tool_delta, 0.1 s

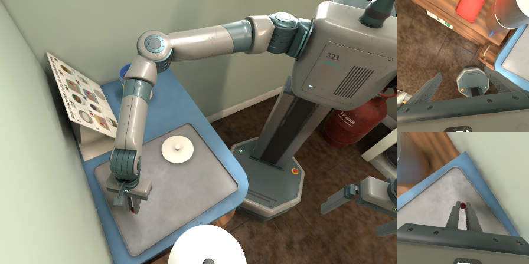R -179 822 245, -5 98 -20, -98 -1 22, 17. L 431 583 156, 0 100 0, -92 0 38, 128. Base. Camera 902, 5 81 58, 100 -6 0

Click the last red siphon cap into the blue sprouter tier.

R436524469502499494483 L500500500500500500500 B500500500
